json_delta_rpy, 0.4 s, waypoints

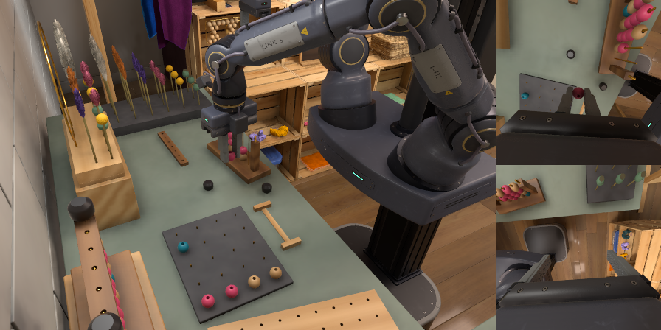R 230 -403 252, 0 0 -100, 0 -100 0, 110. L 467 -49 131, 0 0 -100, -99 -17 0, 21. Base. Camera 737 580 612, -36 -72 -60, -90 44 1

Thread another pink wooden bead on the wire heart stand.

{"right": {"position": {"x": 0.2, "y": -0.3, "z": -0.2}}, "left": {"position": {"x": -81.4, "y": -104.3, "z": 15.0}, "rotation": {"roll": -0.1, "pitch": 0.2, "yaw": -0.1}, "grip": 0.13}, "base": {"forward": -0.1, "left": 0.0, "turn_left": 0.0}}
